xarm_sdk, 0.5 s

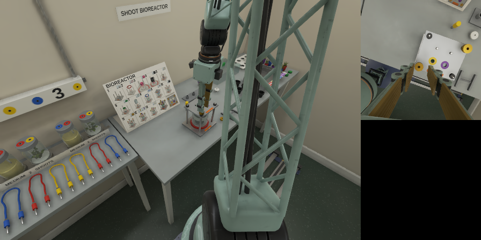R 448 -367 214, 0 0 -100, 24 -97 0, 40. Base. Camera 41 156 738, 54 -48 -69, -67 -74 0
arm.set_servo_cartesian([447.9, -367.0, 213.6, 179.9, -0.2, 14.0])
arm.set_gripper_position(194)
base.move(0.0, 0.0, 0.0)

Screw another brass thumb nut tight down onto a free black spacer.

arm.set_servo_cartesian([442.0, -442.4, 226.1, 180.0, 0.1, 50.3])
arm.set_gripper_position(213)
